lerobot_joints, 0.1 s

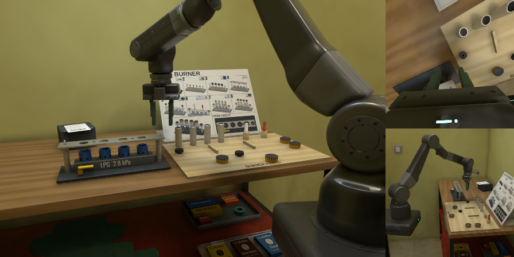R joints -46 46 66 0 67 53, 518 381 121, 0 1 -100, -12 -99 -1, 43. Torso joints 435. Base. Camera -409 337 325, 97 -6 -24, -6 -100 -1
{"j1.pos": -45.9, "j2.pos": 46.2, "j3.pos": 66.3, "j4.pos": 0.2, "j5.pos": 67.1, "j6.pos": 52.6, "grip.pos": 39, "t1.pos": 435.4, "forward.pos": 0.0, "left.pos": 0.0, "turn_left.pos": 0.0}

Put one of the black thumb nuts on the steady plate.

{"j1.pos": -44.6, "j2.pos": 45.5, "j3.pos": 67.8, "j4.pos": -0.3, "j5.pos": 66.5, "j6.pos": 44.0, "grip.pos": 39, "t1.pos": 435.4, "forward.pos": 0.0, "left.pos": -0.1, "turn_left.pos": 0.0}
